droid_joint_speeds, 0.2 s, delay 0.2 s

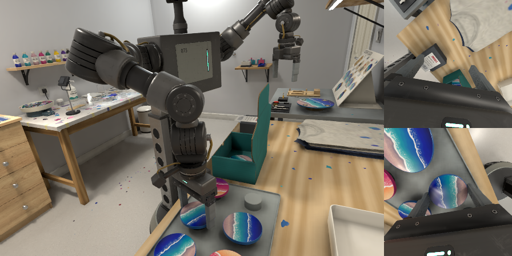R joints 102 46 -128 89 -61 9 -136, 540 -424 41, 0 0 -100, -100 4 0, 88. L joints 138 28 -126 123 -59 30 -116, 440 220 270, 0 0 -100, 91 -43 0, 110. Torso joints 723. Base. Camera 879 -711 449, -70 61 -37, 68 73 -8

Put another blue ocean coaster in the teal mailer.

[0.25, 0.04, 0.04, 0.10, -0.22, 0.11, 0.02, 0.27, 0.00, 0.00, 0.00, 0.01, 0.00, 0.00, 0.00, 0.00, 0.000, 0.000, 0.000, 0.00]
